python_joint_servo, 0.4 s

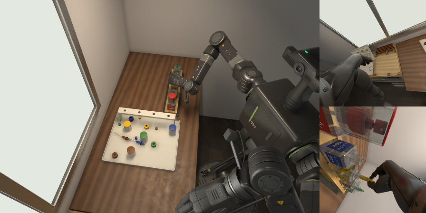R joints 85 95 -124 126 3 -98 53, 234 -607 160, -38 -83 -42, 91 -41 -1, 0, tips 17 37 124, 17 58 125, 7 45 62, -10 43 56, -22 41 51. L joints 110 39 -55 87 74 -112 40, 478 234 560, 0 0 -100, -100 0 0, 96, tips 15 12 123, 21 -106 124, 4 -106 125, -13 -107 122, -28 -104 102. Torso joints 353. Base. Camera 618 339 1154, -17 -59 -79, -96 28 0
right.servo_j([1.478, 1.655, -2.171, 2.196, 0.057, -1.706, 0.925])
right.gripper.move(0.000)
right.move_thumb(0.017, 0.037, 0.124)
right.move_index(0.017, 0.058, 0.125)
right.move_middle(0.007, 0.045, 0.062)
right.move_ring(-0.010, 0.043, 0.056)
right.move_little(-0.022, 0.041, 0.051)
left.servo_j([1.913, 0.684, -0.956, 1.518, 1.288, -1.962, 0.701])
left.gripper.move(0.096)
left.move_thumb(0.015, 0.012, 0.123)
left.move_index(0.021, -0.106, 0.124)
left.move_middle(0.004, -0.106, 0.125)
left.move_ring(-0.013, -0.107, 0.122)
left.move_little(-0.028, -0.104, 0.102)
torso.move(0.353)
base.move(0.000, 0.000, 0.000)

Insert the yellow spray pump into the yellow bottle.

right.servo_j([1.430, 1.595, -2.210, 2.145, 0.052, -1.695, 1.018])
right.move_thumb(0.018, 0.054, 0.118)
right.move_index(0.019, 0.041, 0.119)
right.move_ring(-0.011, 0.042, 0.056)
right.move_little(-0.021, 0.041, 0.051)
